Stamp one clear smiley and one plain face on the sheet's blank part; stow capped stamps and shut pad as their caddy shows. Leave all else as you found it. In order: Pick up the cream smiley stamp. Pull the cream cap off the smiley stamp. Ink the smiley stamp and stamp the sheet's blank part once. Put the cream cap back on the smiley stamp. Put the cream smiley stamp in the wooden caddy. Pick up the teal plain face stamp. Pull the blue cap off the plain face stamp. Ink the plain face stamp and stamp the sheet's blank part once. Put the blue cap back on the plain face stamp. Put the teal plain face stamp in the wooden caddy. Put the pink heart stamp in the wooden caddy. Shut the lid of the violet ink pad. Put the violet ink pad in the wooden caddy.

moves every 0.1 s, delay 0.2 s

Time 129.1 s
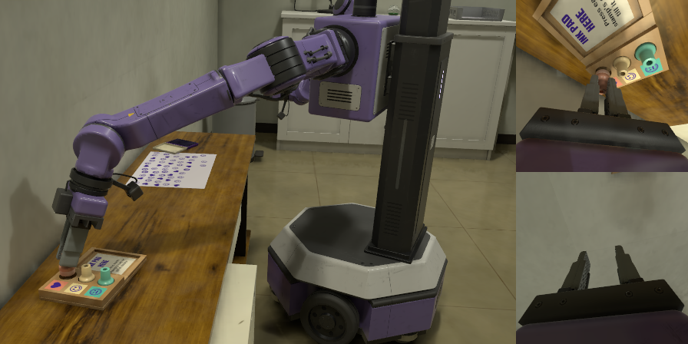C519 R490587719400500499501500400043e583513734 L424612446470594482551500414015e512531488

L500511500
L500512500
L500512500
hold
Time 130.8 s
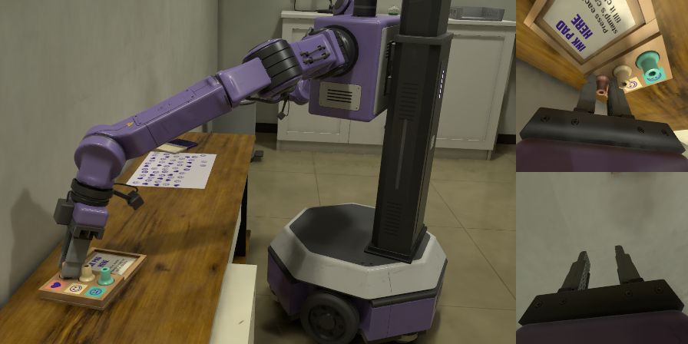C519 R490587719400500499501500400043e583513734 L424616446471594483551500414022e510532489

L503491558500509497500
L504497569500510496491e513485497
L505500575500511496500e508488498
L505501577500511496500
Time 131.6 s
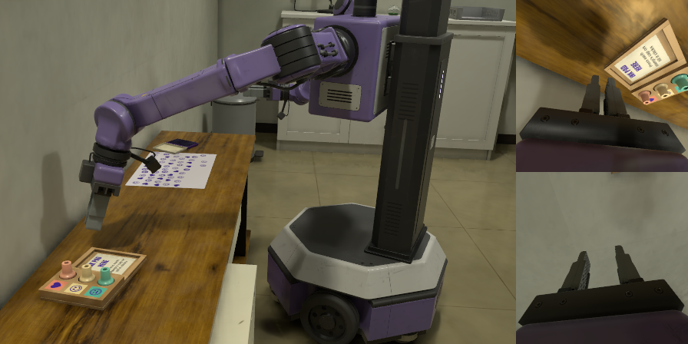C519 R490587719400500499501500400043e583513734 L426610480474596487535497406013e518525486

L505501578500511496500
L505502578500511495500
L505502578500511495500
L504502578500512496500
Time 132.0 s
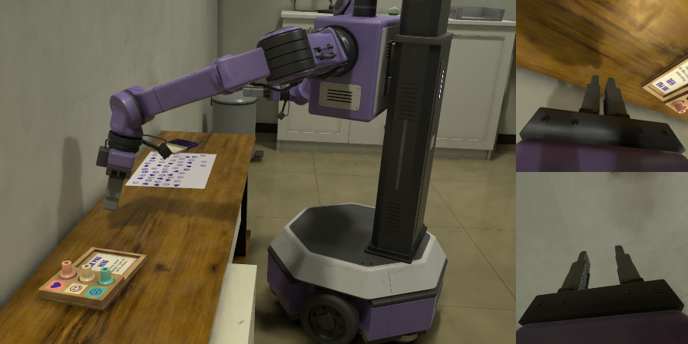C519 R490587719400500499501500400043e583513734 L428610505476597491522496403013e515527487

L505502578500512496500
L505502577501512496500
L505501577501511496500
L505501577500511496500
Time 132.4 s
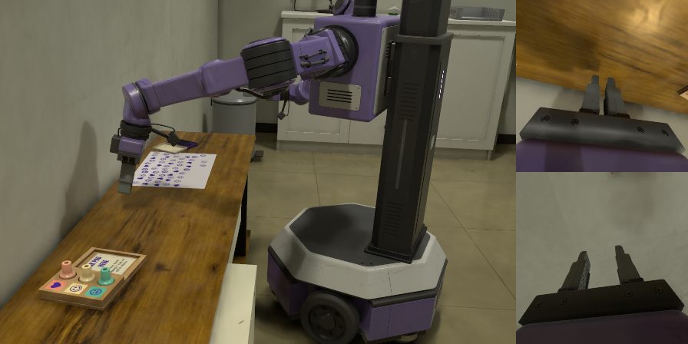C519 R490587719400500499501500400043e583513734 L429611529480598493510495401013e507532490

L505502578500511496500e463526530
L505502578500512496500e463527534
L505502578500512496500e464527538
L505501577501511496500e465523542
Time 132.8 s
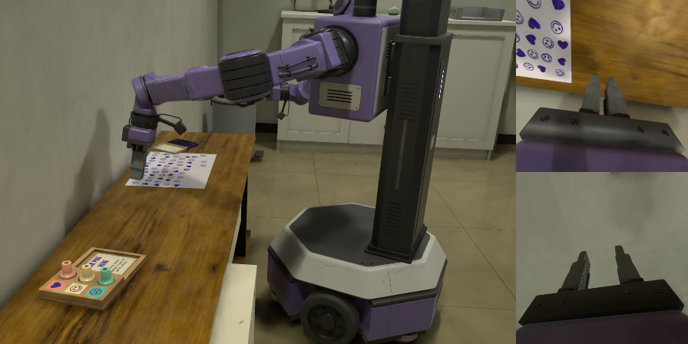C519 R490587719400500499501500400043e583513734 L430611554484599496497495400013e496538498

L505501577500511496500e466521547
L505502577500511496500e468520552
L505502578500512496500e470517556
L506502578500512496500e474516559
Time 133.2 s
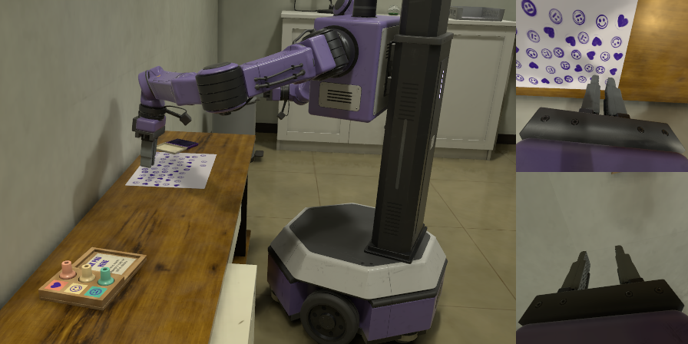C519 R490587719400500499501500400043e583513734 L432612579488599498484496401013e484546511

L506501577501512497500e477513562
L506501577501511497500e481511565
L505501577501511497500e486509567
L505501577500511496500e491507571
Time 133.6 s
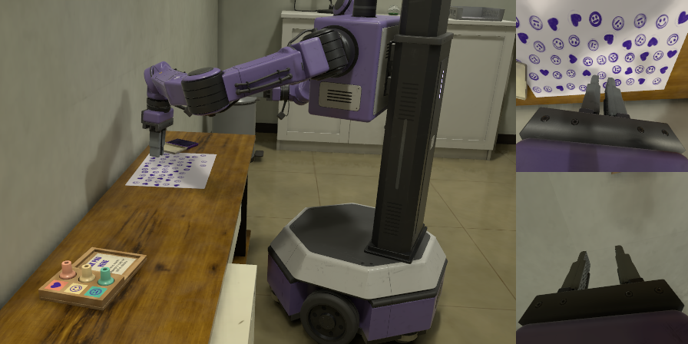C519 R490587719400500499501500400043e583513734 L433613604493600499471496404013e475552530

L505502577500512496500e496504574
L505503576500511497500e502502575
L505508567501510497500e506501569
L504511555501509498500e510503559
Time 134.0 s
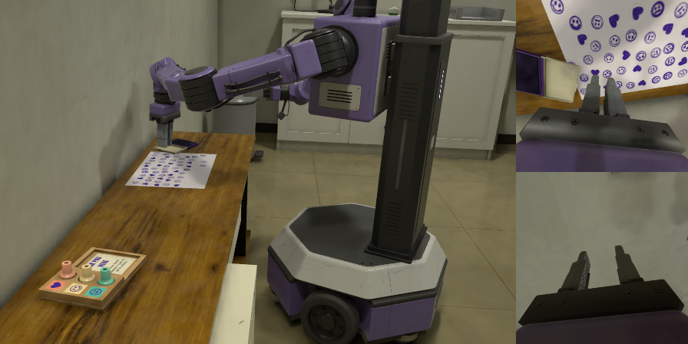C519 R490587719400500499501500400043e583513734 L435613628497600499460498408013e471554552

L502510535
hold
hold
L500501501
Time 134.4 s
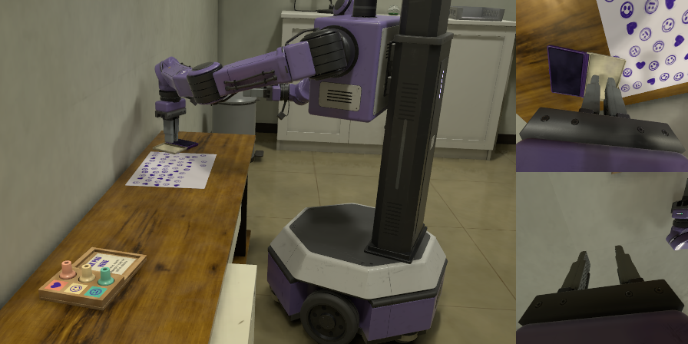C519 R490587719400500499501500400043e583513734 L436616647500600499450500413013e473555573

hold
hold
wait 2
L500500499
hold
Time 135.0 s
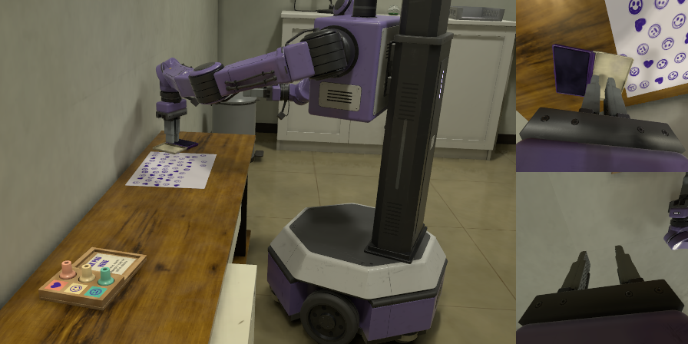C519 R490587719400500499501500400043e583513734 L436617649500600500450500414013e474555574

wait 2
L500506500
L499512500
L499515500
L500513501
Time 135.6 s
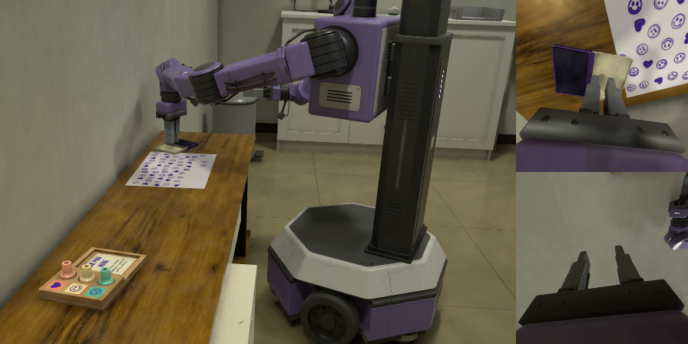C519 R490587719400500499501500400043e583513734 L436617649500600500450500414013e474555574

L505508508
L509504515
L513502522
L514500524e508501521
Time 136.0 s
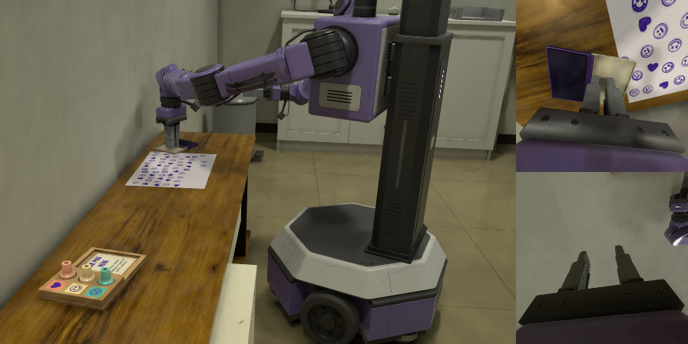C519 R490587719400500499501500400043e583513734 L436621649500600500450500414013e475557575

L514500524e509502522
L513499521
L508493513
L502487503501500500500
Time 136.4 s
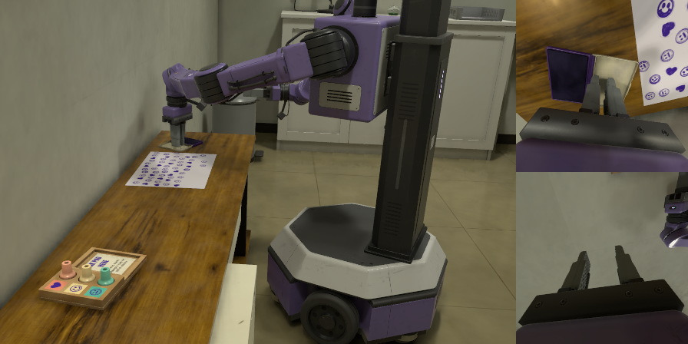C519 R490587719400500499501500400043e583513734 L441622656500600500450500414013e477557581

L493487489504500497500
L487491478508500495500
L484496472511500493500e488506460
L485499474511500494500e492509462
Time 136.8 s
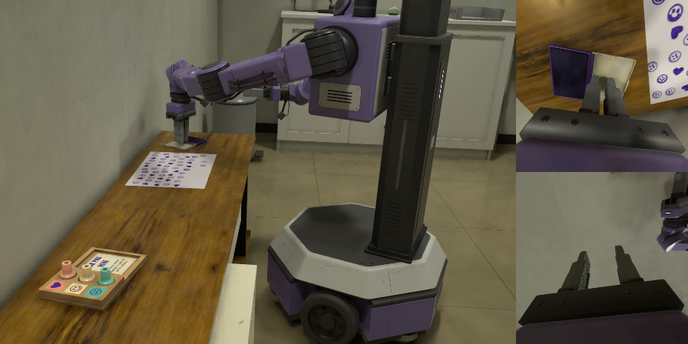C519 R490587719400500499501500400043e583513734 L442619659500600501450501414013e477556582

L489499481508500495500
hold
hold
hold
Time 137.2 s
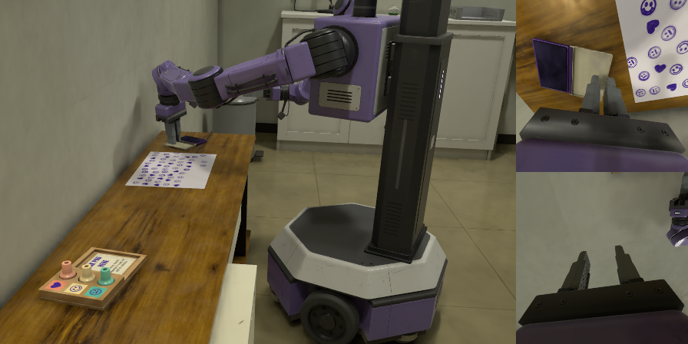C519 R490587719400500499501500400043e583513734 L437618651507599512450514414013e474558571

hold
L501507501
L501514502
L502516502
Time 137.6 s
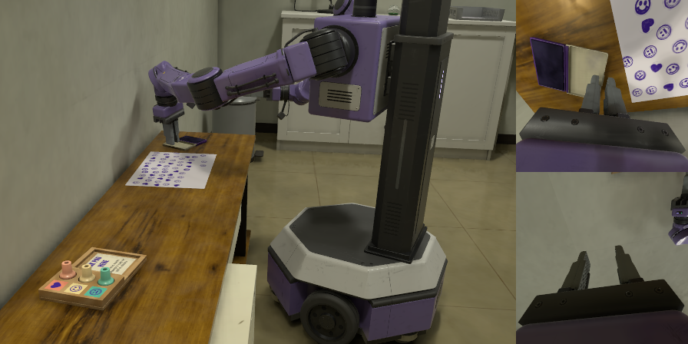C519 R490587719400500499501500400043e583513734 L437618650508599514450516415013e474558569

L501513501
L501508500
L500504500
hold
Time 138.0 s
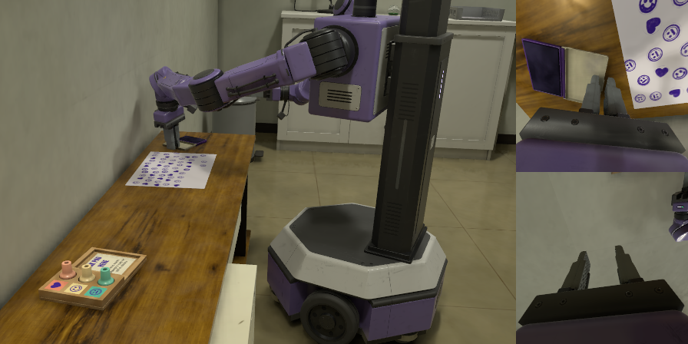C519 R490587719400500499501500400043e583513734 L437622650508599513450516415013e474559571

hold
L500503500500500500487
hold
hold
hold
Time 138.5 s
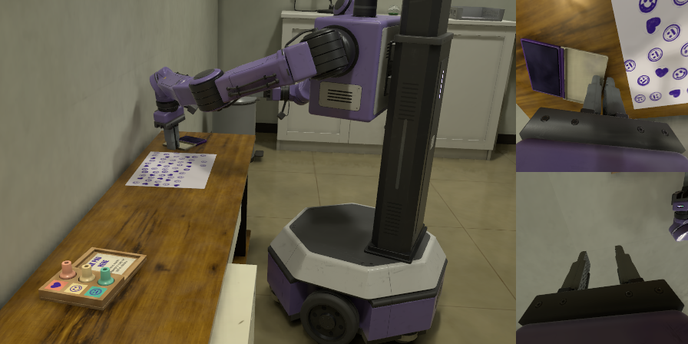C519 R490587719400500499501500400043e583513734 L437622650508599513450516415002e475559571

L501502501
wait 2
L499499501496502502500
L497496501492505505500
L496492502488508508500e502491522
L495488503485510510500e505489525
L496486504483510512500e506488529
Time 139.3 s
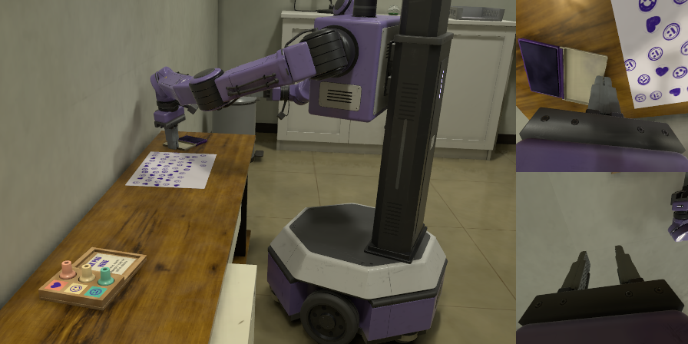C519 R490587719400500499501500400043e583513734 L437622650507599510449512415001e475558572

L496486505482511513500e508486530
L497486506483511514500e508488529
L497487506483511514500e511490526
L498487506484511515500
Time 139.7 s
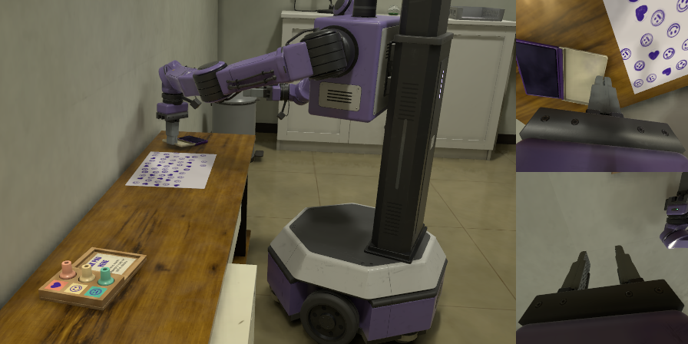C519 R490587719400500499501500400043e583513734 L435619651495600493439491421001e476555581

L499488507484511516500
L500488508485511516500
L501489508485511516500
L501489508486511517500
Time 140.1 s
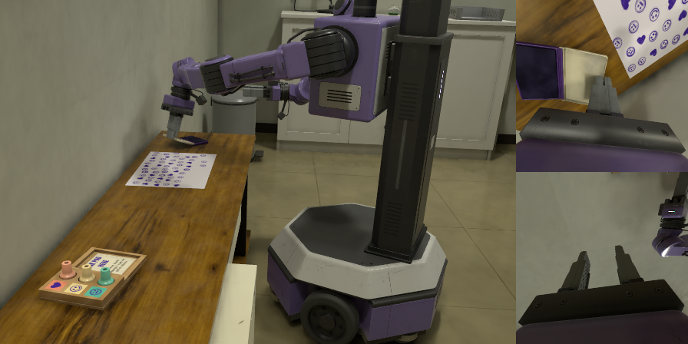C519 R490587719400500499501500400043e583513734 L435615653477594477434467433001e479552589

L502490508486511517500
L503491509487511517500
L504491509487511518500e511502513
L505491509488511518500e510504510
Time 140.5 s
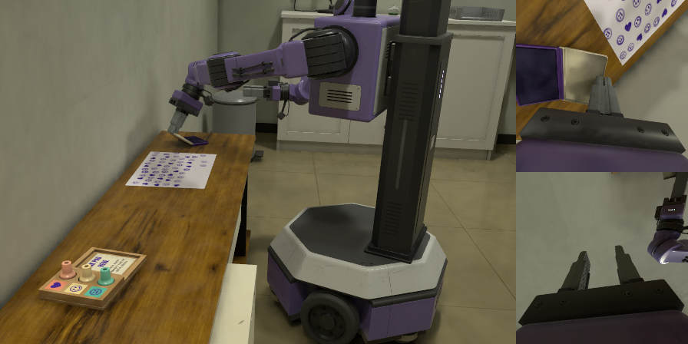C519 R490587719400500499501500400043e583513734 L435611656457584466434445448001e483550595

L506491508489511519500e508506508
L507492508489511519500
L507493507490511519500
L508495507490511519500
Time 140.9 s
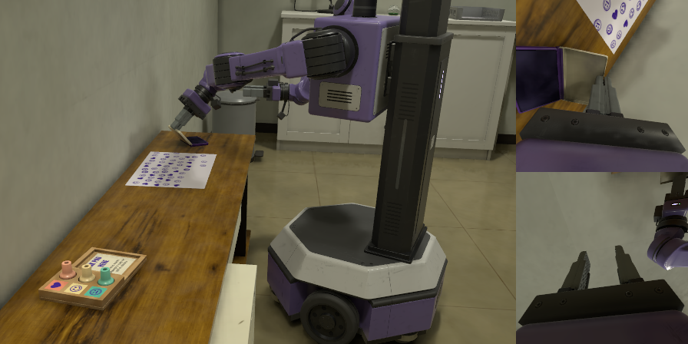C519 R490587719400500499501500400043e583513734 L436608659438568462442427465001e486551599

L509495507491511520500
L510496507491511520500
L510496506492512520500
L510497506493511520500
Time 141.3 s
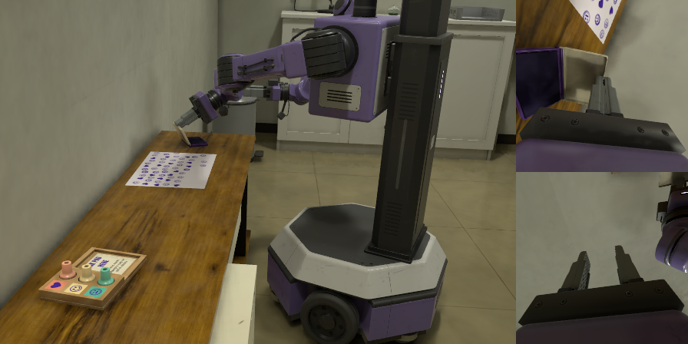C519 R490587719400500499501500400043e583513734 L439606661420549464456413480001e488552601

L510498505494511520500e506511501
L508499504496508515500
L505500502498505507540
L502499500501501495540
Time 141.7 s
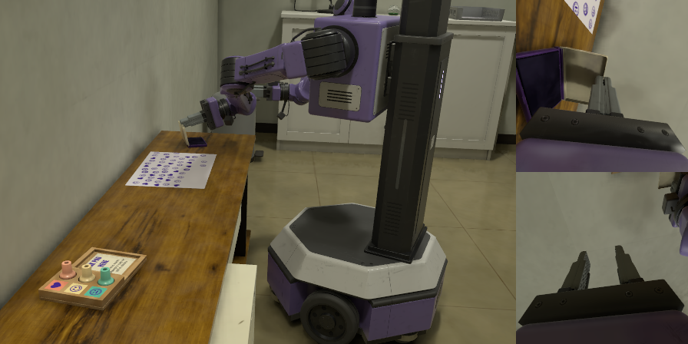C519 R490587719400500499501500400043e583513734 L442605663408527472475404492001e490554603

L500499500504500485539
L499501500506500478500
L497505499507500475500
L496509499507500474500e483491483
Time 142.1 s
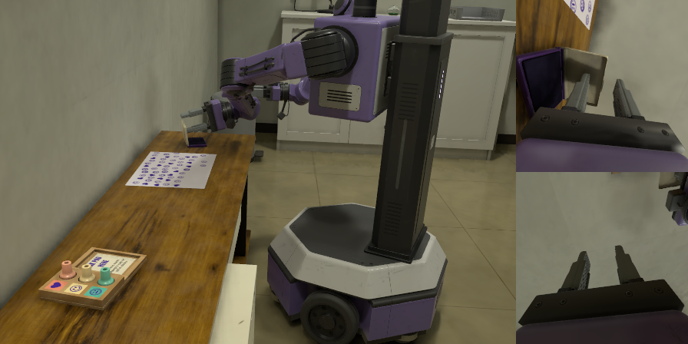C519 R490587719400500499501500400043e583513734 L443605663407526475475403493042e489555602

L495512499507500474500
L494514499507500474500
L494515498507500474500
L495512499507500474500
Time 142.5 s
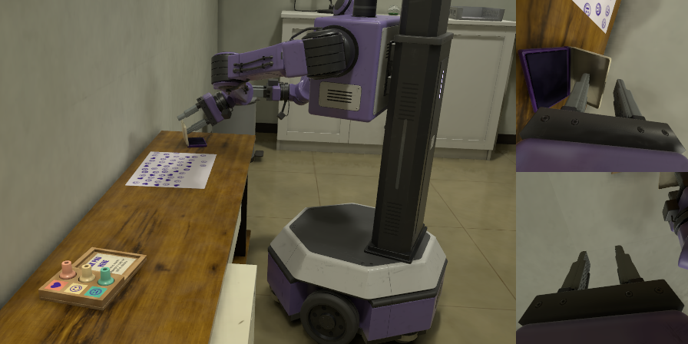C519 R490587719400500499501500400043e583513734 L442607663417552478450415487042e483551596

L500508500507500474500
L512499503506500477500e492498488
L524492506505500480497e495499492
L533491509504500484500
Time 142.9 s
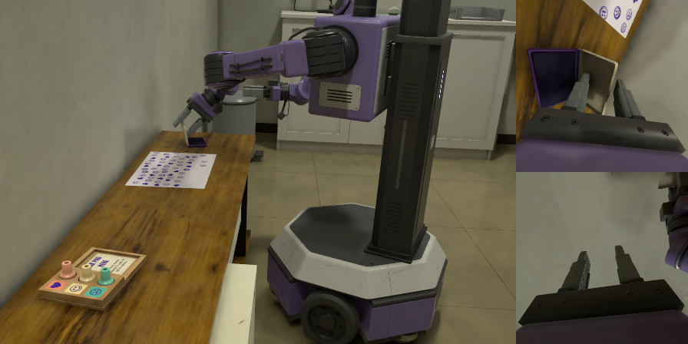C519 R490587719400500499501500400043e583513734 L441612663436575483428434481042e480549591

L535494509503500487489
L531503508503500489500
L527511507503500488500
L523516506504500485500
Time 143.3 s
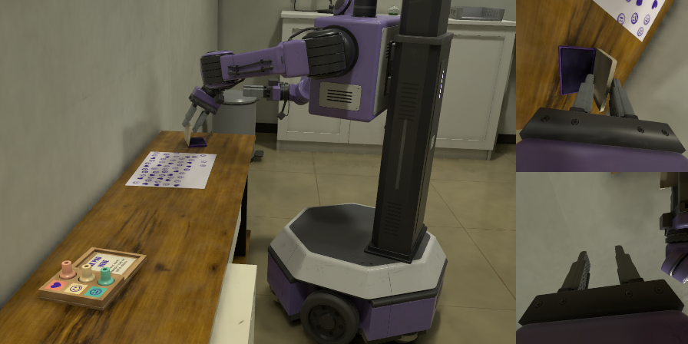C519 R490587719400500499501500400043e583513734 L449609665452587487416450478028e478549589

L521518505505500480500
L518518504506500477500
L515517504507500475500e501516492
L510516503507500475500
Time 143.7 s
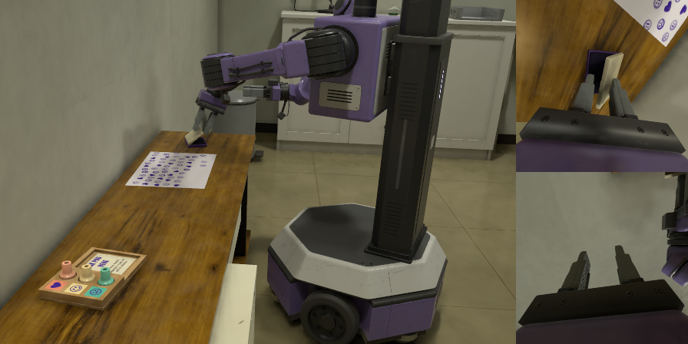C519 R490587719400500499501500400043e583513734 L457614667466594491410465476028e479550589

L506515502507500477500
L503511500505500484500
hold
L500504500
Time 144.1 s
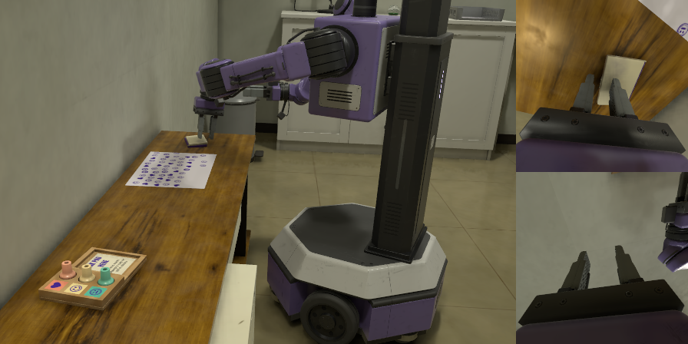C519 R490587719400500499501500400043e583513734 L461619668493600498404492474028e479555587

hold
hold
hold
L499498499
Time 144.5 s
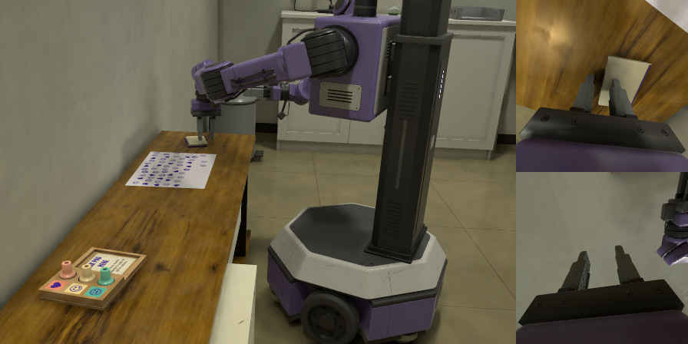C519 R490586719400500499501500400043e583513734 L461619668500600500403500474028e479556587

L496493499500500500540
L488491497500500500540
L482492496500500500540
L479497495500500500524
L481502495e501502502
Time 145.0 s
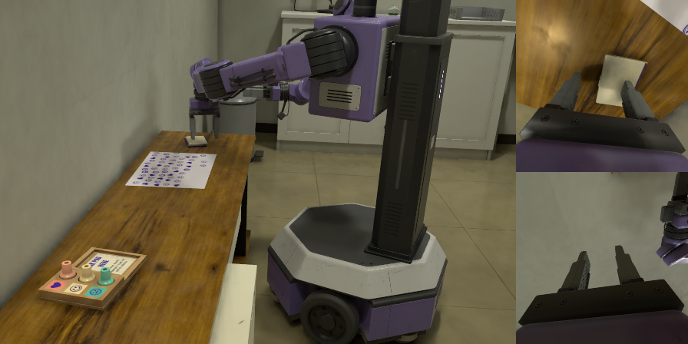C519 R490587719400500499501500400043e583513734 L460618668500600500403500474082e479555586

L488506497
L494510498
L498511500
L499511500
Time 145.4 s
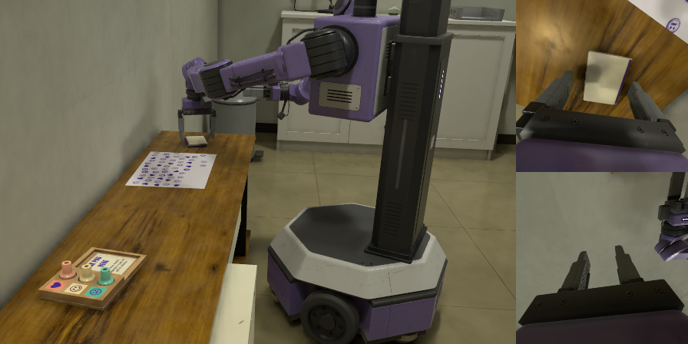C519 R490587719400500499501500400043e583513734 L454618666501600500403501474092e479555587

L500508500
hold
hold
L500501500
